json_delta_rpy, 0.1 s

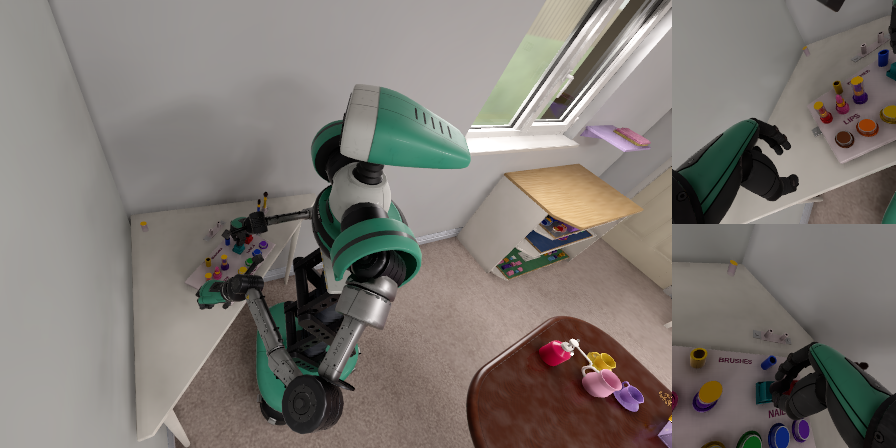R 324 -216 75, 1 -1 -100, 48 -88 1, 15, tips 15 31 124, 24 60 125, 5 61 125, -10 43 56, -22 42 50. L 376 74 122, 0 0 -100, -90 43 0, 38, tips 15 -21 125, 24 -73 126, 6 -73 126, -10 -40 66, -21 -39 60. Base. Camera 292 571 1019, -28 -66 -70, -96 16 23

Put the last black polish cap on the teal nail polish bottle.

{"right": {"rotation": {"roll": -0.3, "pitch": -0.3, "yaw": 11.7}, "grip": 0.20, "index": {"index_x": -0.1, "index_y": 1.6, "index_z": 0.1}, "middle": {"middle_x": 0.0, "middle_y": 1.5, "middle_z": 0.0}}}
